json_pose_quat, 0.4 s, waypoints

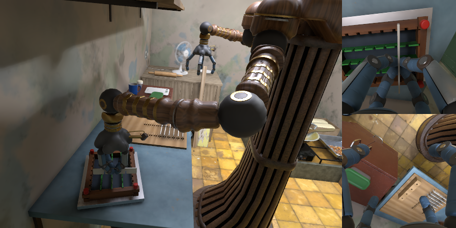R 372 -411 298, 0 0 -100, 0 100 0, 157, tips 0 -89 179, 89 0 179, 0 88 179, -88 0 179. L 574 542 100, 0 -1 -100, -91 41 0, 6, tips 0 13 178, 13 0 178, 1 -13 178, -13 1 178. Base. Camera 262 1150 665, 17 -89 -43, -97 -22 8
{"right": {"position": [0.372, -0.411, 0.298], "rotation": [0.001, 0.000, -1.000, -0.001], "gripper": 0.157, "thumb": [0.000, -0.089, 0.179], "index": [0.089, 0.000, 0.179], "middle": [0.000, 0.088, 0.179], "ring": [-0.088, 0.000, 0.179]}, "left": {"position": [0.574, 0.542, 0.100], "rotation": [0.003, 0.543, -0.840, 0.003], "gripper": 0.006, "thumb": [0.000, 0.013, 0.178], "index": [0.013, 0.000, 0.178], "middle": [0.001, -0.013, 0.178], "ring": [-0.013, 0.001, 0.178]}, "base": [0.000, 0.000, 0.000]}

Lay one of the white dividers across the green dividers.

{"right": {"gripper": 0.158, "thumb": [0.000, -0.089, 0.180]}, "left": {"position": [0.576, 0.570, 0.084], "rotation": [-0.001, 0.582, -0.813, -0.002], "gripper": 0.000, "thumb": [0.000, 0.006, 0.175], "index": [0.003, 0.003, 0.173], "middle": [-0.002, -0.002, 0.172], "ring": [-0.002, -0.001, 0.172]}}
